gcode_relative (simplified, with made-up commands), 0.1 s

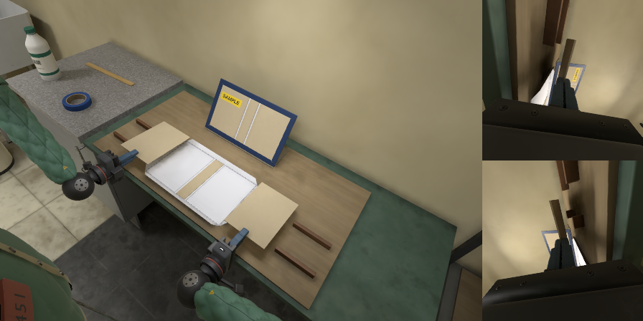R 565 27 63, 98 20 -8, -8 -2 -100, 1. L 462 506 63, 97 21 -9, 9 2 100, 1. Camera 260 -230 812, 48 48 -74, 76 -65 7

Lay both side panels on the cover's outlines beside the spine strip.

T1 G91 G1 X-3.6 Y23.1 Z1.7 A-0.5 B0.8 C-0.1 S0.3
T2 G91 G1 X4.9 Y-18.9 Z1.2 A0.3 B0.7 C0.0 S0.0
